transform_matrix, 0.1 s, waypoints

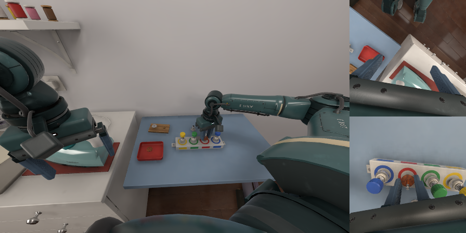R 387 -370 59, 0 0 -100, 11 99 0, 29. L 343 74 247, 0 0 -100, 0 100 0, 110. Base. Camera 106 -41 494, 70 -38 -61, -48 -88 0
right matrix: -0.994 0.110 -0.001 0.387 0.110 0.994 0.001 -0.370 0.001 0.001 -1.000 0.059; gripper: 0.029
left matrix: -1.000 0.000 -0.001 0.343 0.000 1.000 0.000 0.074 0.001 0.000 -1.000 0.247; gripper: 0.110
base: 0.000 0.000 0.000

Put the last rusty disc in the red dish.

right matrix: -0.993 0.118 -0.001 0.388 0.118 0.993 -0.003 -0.367 0.001 -0.003 -1.000 0.103; gripper: 0.021
left matrix: -1.000 0.000 0.000 0.343 0.000 1.000 0.000 0.074 0.000 0.000 -1.000 0.247
